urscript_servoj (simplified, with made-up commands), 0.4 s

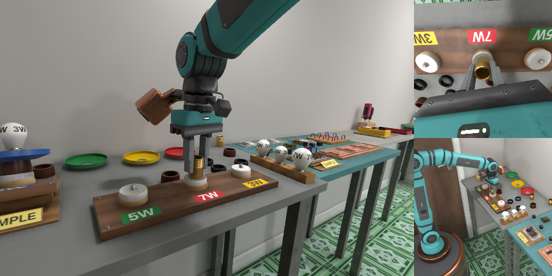R joints -3 -1 116 0 65 -12, 612 34 823, 0 0 -100, -26 97 0, 31. Camera 226 237 978, 84 -50 -21, -50 -87 5
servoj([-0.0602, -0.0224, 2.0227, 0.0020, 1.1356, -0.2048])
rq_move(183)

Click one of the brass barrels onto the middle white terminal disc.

servoj([-0.0592, -0.0069, 2.0472, 0.0030, 1.0966, -0.2062])
rq_move(255)
